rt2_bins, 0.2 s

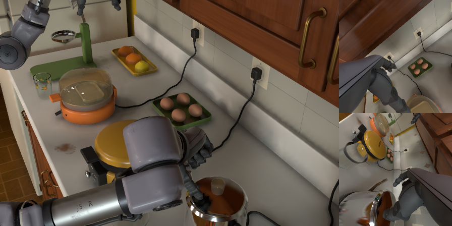R 567 -531 1168, 47 -16 -87, 44 89 7, 44, tips 18 5 124, 24 85 126, 5 44 74, -11 40 66, -27 38 59. L 608 135 1291, 0 0 -100, -100 0 0, 96, tips 15 12 123, 26 -105 124, 5 -106 125, -16 -106 122, -40 -102 103. Base. Camera 240 -1052 1711, 38 75 -54, 89 -45 0

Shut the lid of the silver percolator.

0 122 130 152 128 128 129 103 126 125 128 128 134 128 128 128 128 128 128 128 128 128 128 128 128 128 128 128 128 0 128 128 128 128 128 128 128 128 128 128 128 128 128 128 128 128 128 128
